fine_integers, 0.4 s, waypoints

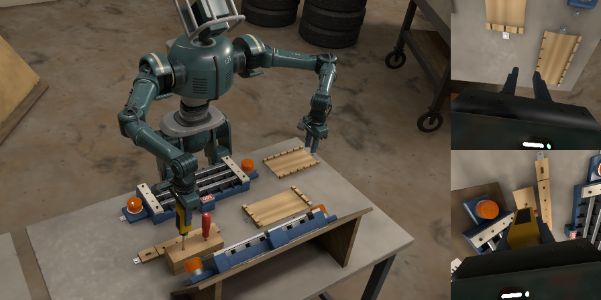R 602 -375 224, 1 0 -100, -100 0 -1, 42. L 460 262 183, 0 0 -100, -99 10 0, 30. Base. Camera 1508 -858 1296, -65 44 -61, 52 85 7
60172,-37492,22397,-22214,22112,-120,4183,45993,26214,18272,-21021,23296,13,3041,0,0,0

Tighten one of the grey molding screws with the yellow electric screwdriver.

59980,-37394,24084,-22216,22094,-149,3185,45953,26237,18291,-21022,23293,8,3041,-3,8,3
